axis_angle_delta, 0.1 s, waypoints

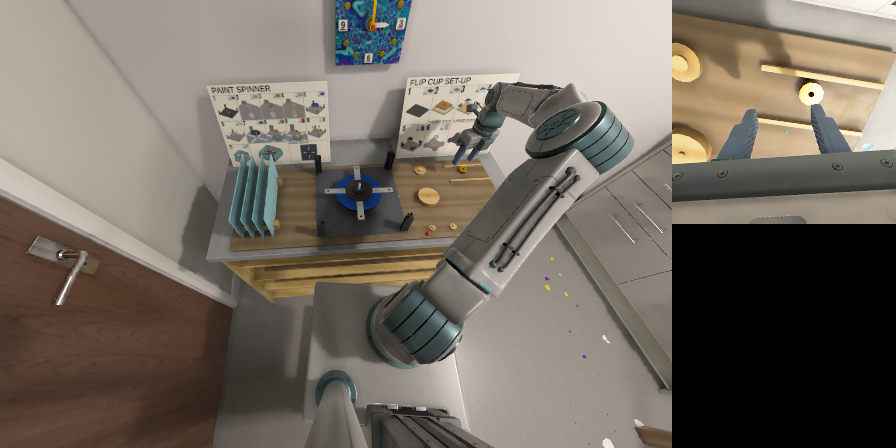R 630 -277 83, 0 1 -100, 36 -93 -1, 54. Base. Camera -8 153 660, 51 3 -86, 5 -100 0

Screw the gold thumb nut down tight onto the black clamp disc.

position: 1.1 -2.9 -0.9; rotation: -0.08 0.00 -1.00 7.5
base: 0.0 0.0 0.0
